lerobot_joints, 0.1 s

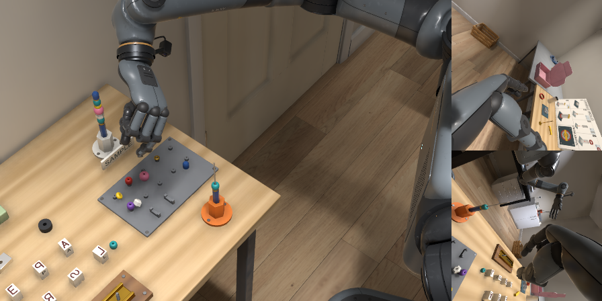R joints 78 40 -56 72 136 -74 -112, 606 49 195, 24 60 -76, -81 56 19, 11, tips 17 27 124, 25 66 125, 6 44 75, -13 40 67. L joints -34 27 98 137 -97 88 -85, 245 505 343, 95 -18 -26, -7 -92 39, 96, tips 17 13 122, 29 -106 123, 6 -107 125, -18 -107 121. Torso joints 532. Base. Camera 227 724 1099, 19 -60 -77, -95 -30 0
{"right_j1.pos": 78.0, "right_j2.pos": 39.9, "right_j3.pos": -55.8, "right_j4.pos": 71.9, "right_j5.pos": 136.3, "right_j6.pos": -74.5, "right_j7.pos": -112.2, "right_grip.pos": 11, "right_thumb_x.pos": 16.9, "right_thumb_y.pos": 27.1, "right_thumb_z.pos": 123.9, "right_index_x.pos": 25.2, "right_index_y.pos": 65.5, "right_index_z.pos": 125.0, "right_middle_x.pos": 5.6, "right_middle_y.pos": 43.8, "right_middle_z.pos": 75.2, "right_ring_x.pos": -13.1, "right_ring_y.pos": 40.2, "right_ring_z.pos": 67.0, "left_j1.pos": -33.5, "left_j2.pos": 27.1, "left_j3.pos": 98.1, "left_j4.pos": 137.3, "left_j5.pos": -97.1, "left_j6.pos": 88.1, "left_j7.pos": -85.0, "left_grip.pos": 100, "left_thumb_x.pos": 16.8, "left_thumb_y.pos": 12.6, "left_thumb_z.pos": 122.0, "left_index_x.pos": 29.1, "left_index_y.pos": -106.0, "left_index_z.pos": 123.5, "left_middle_x.pos": 5.6, "left_middle_y.pos": -106.9, "left_middle_z.pos": 124.6, "left_ring_x.pos": -18.0, "left_ring_y.pos": -107.0, "left_ring_z.pos": 121.0, "t1.pos": 531.9, "forward.pos": 0.0, "left.pos": 0.0, "turn_left.pos": 0.0}

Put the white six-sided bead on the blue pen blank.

{"right_j1.pos": 77.4, "right_j2.pos": 39.6, "right_j3.pos": -56.0, "right_j4.pos": 71.8, "right_j5.pos": 135.9, "right_j6.pos": -74.2, "right_j7.pos": -112.7, "right_grip.pos": 11, "right_thumb_x.pos": 17.0, "right_thumb_y.pos": 27.4, "right_thumb_z.pos": 123.3, "right_index_x.pos": 25.8, "right_index_y.pos": 65.6, "right_index_z.pos": 125.1, "right_middle_x.pos": 5.6, "right_middle_y.pos": 43.8, "right_middle_z.pos": 75.3, "right_ring_x.pos": -13.1, "right_ring_y.pos": 40.2, "right_ring_z.pos": 66.4, "left_j1.pos": -33.5, "left_j2.pos": 27.1, "left_j3.pos": 98.1, "left_j4.pos": 137.2, "left_j5.pos": -97.1, "left_j6.pos": 88.1, "left_j7.pos": -85.1, "left_grip.pos": 100, "left_thumb_x.pos": 16.8, "left_thumb_y.pos": 12.6, "left_thumb_z.pos": 122.0, "left_index_x.pos": 29.1, "left_index_y.pos": -105.9, "left_index_z.pos": 123.5, "left_middle_x.pos": 5.6, "left_middle_y.pos": -106.9, "left_middle_z.pos": 124.6, "left_ring_x.pos": -18.0, "left_ring_y.pos": -107.0, "left_ring_z.pos": 121.0, "t1.pos": 531.8, "forward.pos": 0.0, "left.pos": 0.0, "turn_left.pos": 0.0}
